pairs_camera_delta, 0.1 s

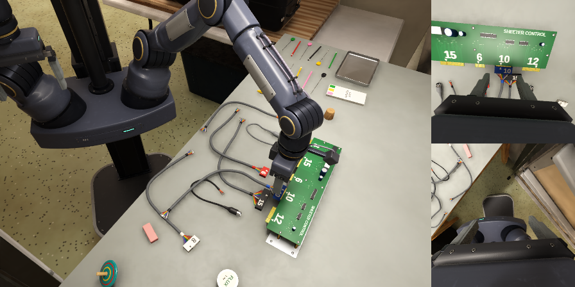R -392 -118 636, 0 65 76, -95 24 -21, 110. L 174 95 775, 0 66 76, -53 64 -55, 58. Camera 739, 0 -65 -76

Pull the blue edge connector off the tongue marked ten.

R: position x=+0 y=+0 z=+0 | L: position x=+0 y=+17 z=+18 rotation rx=+0.1 ry=-0.4 rz=-0.3
